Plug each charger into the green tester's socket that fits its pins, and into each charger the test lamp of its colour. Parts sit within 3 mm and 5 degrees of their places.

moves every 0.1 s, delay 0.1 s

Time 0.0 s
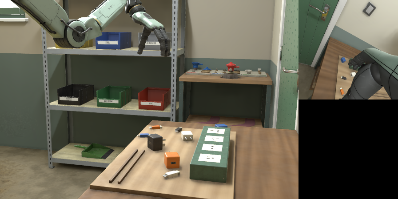C511 R502521625501600501581500442115t519487648i527625649m505626650r484626645e426503580

hold
B505500500
B516500500
B530500500
B540500499
B541500499
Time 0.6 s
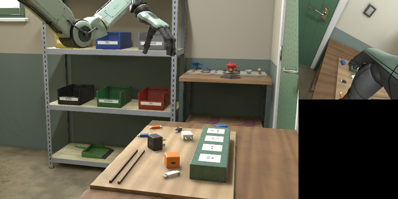C511 R513521624501600501581500441115t519487648i527625649m505626650r484626645e437503578

B535500499
B523500500
hold
hold
hold
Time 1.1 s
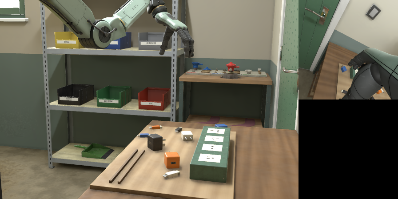C511 R524521622500600501581500441115t519487648i527625649m505626650r484626645e448503576

hold
hold
hold
hold
hold
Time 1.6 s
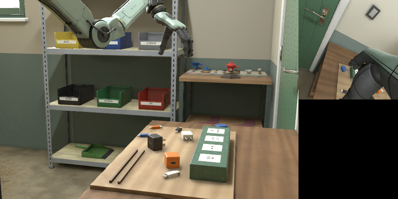C511 R524521622500600501581500441115t519487648i527625649m505626650r484626645e448503576

R499501500
R501507500e500507500
R501515500e500515500
R500519500e500520500
R500518500e500519500
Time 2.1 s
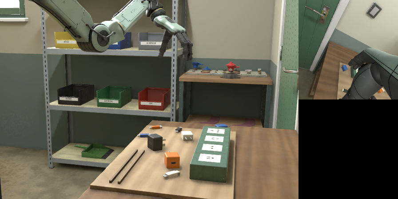C511 R524526622500600501581500441115t519487648i527625649m505626650r484626645e448506576

R500513499e500514500
R500505499
hold
hold
hold
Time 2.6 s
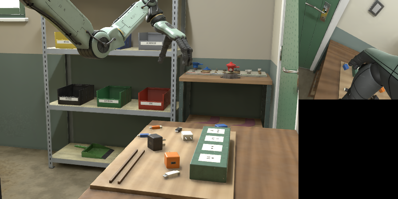C511 R524530622501600501581500441115t519487648i527625649m505626650r484626645e448512576

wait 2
Ri498500500m500490500r500497500
Ri496500500m500464493r500471500
Ri494500499m501438469r501436480
Ri494500499m502443451r502433450
Rm504469451r503458443
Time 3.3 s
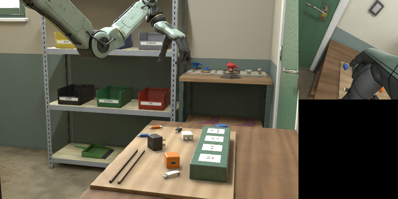C511 R524530622501600501581500441087t519487647i521625648m506562618r485560622e448512576

Rr502487462
hold
Rr500500493
Rr500501495
hold
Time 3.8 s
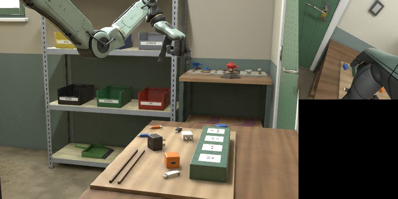C511 R524530622501600501581500441083t519487647i519625648m508553590r487548582e448512576

hold
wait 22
R501504495499498500500t500501500i500494502
R502509489497496501500t500504501i500489502
R503516479494493501500t500507501i500487501
R505521471492490501500t500509501i500488500
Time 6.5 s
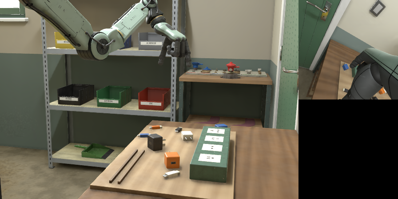C511 R524533618500600497584499445076t520490648i519616650m508553590r487549580e447516572

R506528464489487502500t500511500i500490500
R507532460488485502500t500511500i500490500
R506534458487485503500t500510500i500490500
R506534458486485503500t500510500i500490500
R506534459486485503500t500511500i500490500
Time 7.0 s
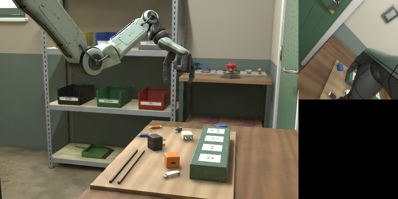C511 R527548598499597478594494467052t520505649i519600650m508553590r487549580e443527560

R506534458486485503500t500511500i500495500
R507534458486486504500t500511500i500495500
R506534459486486504500t500501500m500500499
R505533463488488503500t500509499i501486498m500500497r500500498
R504531469490490502500t500501500i500499500m499500500r500499500
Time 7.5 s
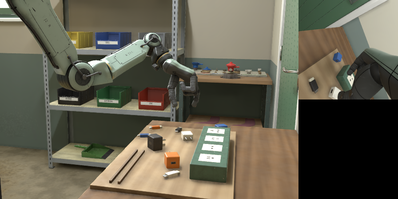C511 R531568572502587450600497499033t520519649i520589650m508553589r487549580e434538543

R503527478493493502500t500504500m500500501r500500501
R502521486497496501500r500500501
R500511493499498500500
R500503498
hold
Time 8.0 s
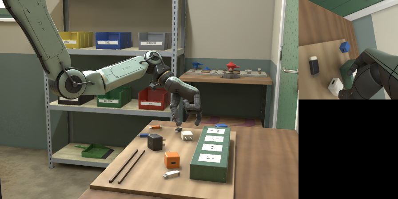C511 R532579563505582443600500509028t520524649i520588650m508553590r487548580e431541539

hold
R499505498497500500500
R498511496494500499500
R498517494494501499500
R498520492495500499500
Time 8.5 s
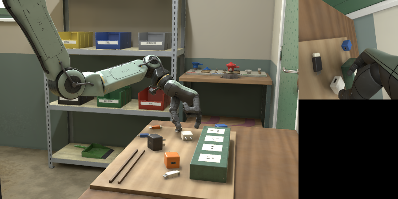C511 R532582561505579438600500508027t520524649i520588650m508553590r487548580e431541539

R499518493
R500513495
R500507498
hold
hold
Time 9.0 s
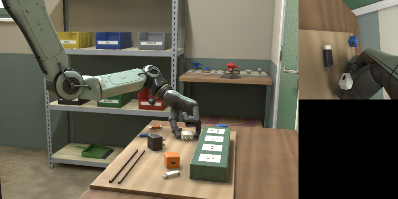C511 R532589558506576436600500508027t520524649i520588650m508553590r487548580e429541538

hold
Rt500502500i500498500
Rt500505500i500495500
Rt500505500i500495500
Rt500505500i500495500
Rt500504500i501495500
Rt500504500i501495500
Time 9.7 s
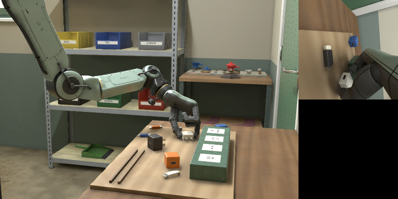C511 R532589558506577436600500509020t520529649i520583650m508553590r487548580e429541538

Rt500502499i500497499
Rt500506498i500493498m500500497r500500497
Rt501511497i501490497m500499496r500500496
Ri502490498
R500498500t501511498m500500496r500500496
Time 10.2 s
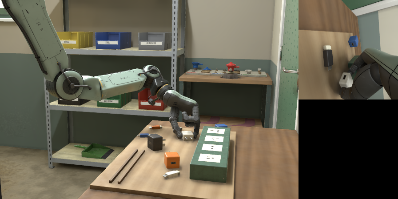C511 R532589558506577436600499509017t520531648i520581650m508552586r487548577e429541538

R500493499500501500500i501490498m500500496
R501487498501502499500m500500496r500500497
R501478496504505497500m500500496r500501497
R501472492507510494500
R502468488511515490500m500500496r500501497
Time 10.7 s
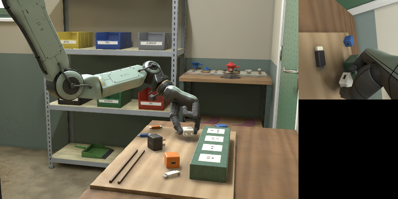C511 R532584558505578438600497505017t520531648i520581650m508552581r487549572e429541537

R503467484514519488500
R503469482515521486500m500501497r500501497
R503472481516523484500
R503477478516523483500
R504482475515523483500m500501500r500501499
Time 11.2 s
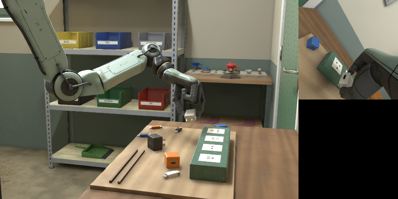C511 R534566549509592462589475461017t520531648i520581650m508553576r487550568e429542534

R504489471515522483500
R505494469515522483500
R505498467514522482500
R504500467514522482500
R504501467514522481500
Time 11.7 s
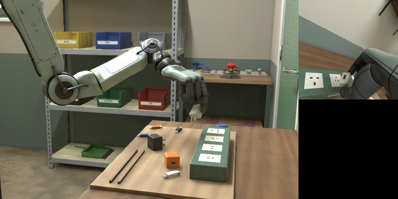C511 R537562533529594482553469421017t520531648i520581650m508554576r487551567e427544528

R504502467513522480500
R504502467513522480500
R504503468513522480500
R504506469512521480500
R504508471511520480500
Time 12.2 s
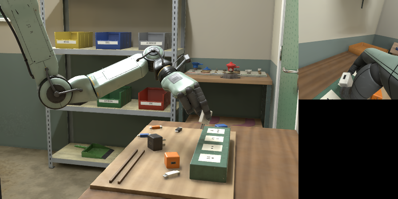C511 R540562516555583488509480402017t520531648i520581650m508554576r487551567e424545524

R504511475510518482500
R503514480508515485500
R502514487505510490500
R501512493503505495500
R500507498501502498500
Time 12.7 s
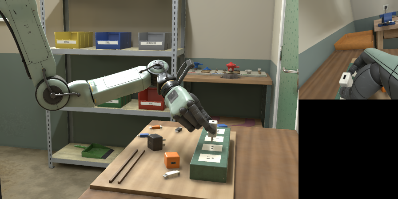C511 R543568504573566481476499403017t520531648i520581650m508554576r487551567e424546522

hold
hold
hold
R500501501499500501500
R500503501497500501500
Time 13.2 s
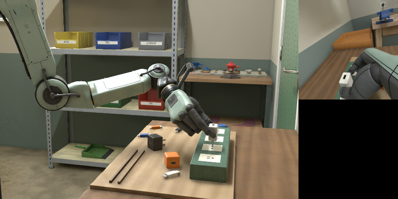C511 R543570503574565480474500403017t520531648i520581650m508554576r487551567e424546522

R500505501
R500506501
R499507500
R499507500
R500504500
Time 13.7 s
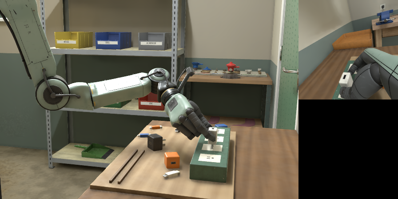C511 R543573503574564479474498403017t520531648i520581650m508554576r487551567e424546522

hold
hold
R500504500t501516496i503483495r500500501
R500507500t502523494i504476493
R500509499t502524493
R500510499i504476493
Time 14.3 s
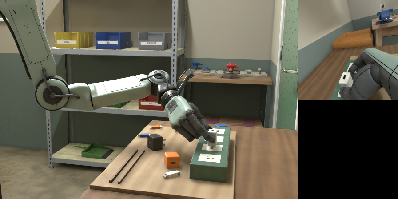C511 R543575504574564479474498403017t520531648i521580650m508554576r487551568e423546522

R499512499t501524493r500500499
R499512499i503476492
R500509499
hold
hold
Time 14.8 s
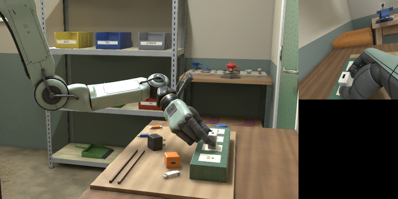C511 R542577503574564479474498403016t522532648i522580650m508554576r487551567e423546522

R500504500t500512497i501488497
R500501500t500501500i500500501
R500500500t500499500i500501500
hold
Rt500499500i500500499
Rt500499500
Rt500495500i500504500m500500501r500500501
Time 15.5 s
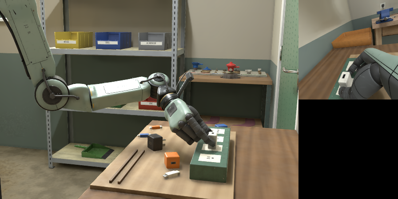C511 R542577503573564479474498403020t522529648i522583650m508554576r487551567e423546522

Rt498493500i498507500m500499506r500498506
Rm500498509
Rt498498500i499503500m500499509r500499506
R500499500t499499500i500501500m500500507r500499507
R498495501t499496500i500504500
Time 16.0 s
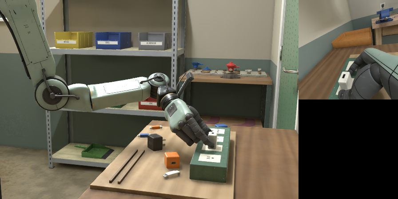C511 R542577503573565479474498403029t520523648i520589650m508552586r487549574e423546522

R494491502t499493500i499507500
R489485503500499501500r500500502
R486481504500498504500i500503500m500500501r500500501
R486480504500496509500
R488484504500493514500
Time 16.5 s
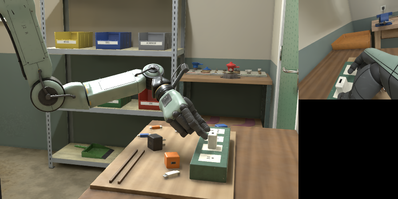C511 R536568505569570482478496403039t519516648i520596650m508552589r487548580e419547521

R491490504500490518500
R493495503500487521500
R495498503500484523500
R495499503501483523500
R495500503502482521500
